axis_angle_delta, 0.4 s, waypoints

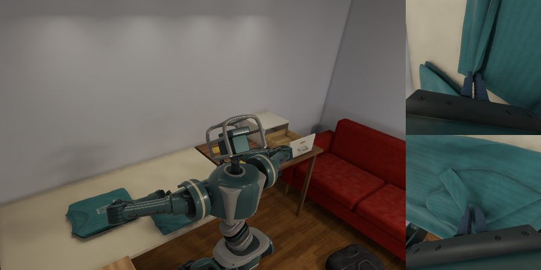R 351 -242 816, 3 31 -95, 48 -84 -26, 10. L 408 257 809, 58 0 -82, -82 0 -58, 6. Base. Camera -744 755 1944, 72 -52 -46, -57 -82 5

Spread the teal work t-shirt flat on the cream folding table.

right position: -0.2 0.0 0.3; rotation: 0.65 -0.76 0.00 0.5; gripper: 2.2
left position: -0.2 0.0 0.5; rotation: 0.17 -0.98 0.10 0.1; gripper: 2.2
base: 0.0 0.0 0.0
